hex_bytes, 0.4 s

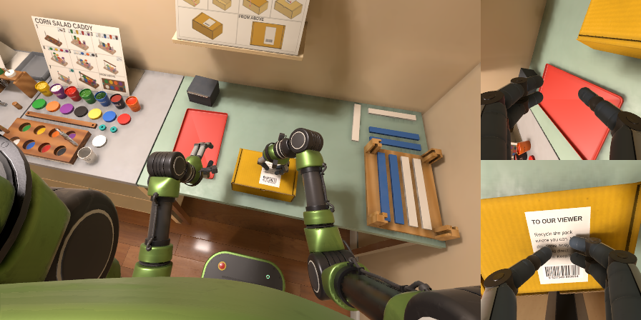R 120 795 378, 0 100 3, 98 0 -21, 22, tips 0 -20 145, 12 19 146, -12 19 146. L -111 720 393, 31 56 77, 11 78 -61, 44, tips 0 31 145, 12 -30 147, -12 -30 147. Base. Camera 891, 0 89 46, 100 0 0

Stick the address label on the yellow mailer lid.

6C27FD703800800800D5C8008078078007F88018007FD80B7F97F67EF7F98117F7A52800800800800800800800800800800800800
